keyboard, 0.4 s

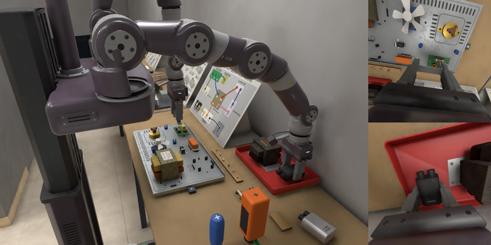R 352 558 718, 0 100 0, -31 0 95, 49. L -42 452 978, 0 100 0, -31 0 95, 56. Base. Camera 568, -1 45 89, 100 3 0

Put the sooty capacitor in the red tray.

R> f6 z13 L> x9
